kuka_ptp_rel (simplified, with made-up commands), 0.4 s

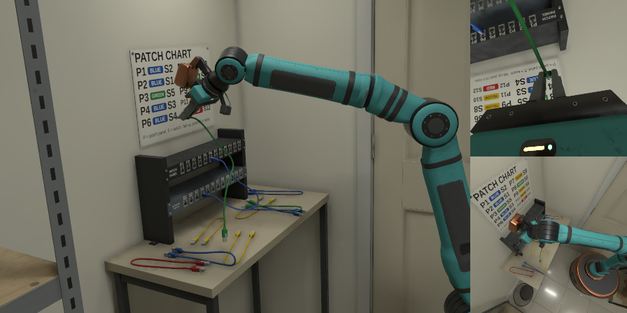R joints -30 9 67 -22 58 28, 809 348 401, 77 8 -63, -11 99 0, 13. Camera -175 1374 599, 60 -76 -23, -79 -61 -6

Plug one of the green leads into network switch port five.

PTP_REL {A1 0.88, A2 -3.60, A3 13.45, A4 -2.16, A5 -9.05, A6 3.72}
GRIP(0.0)
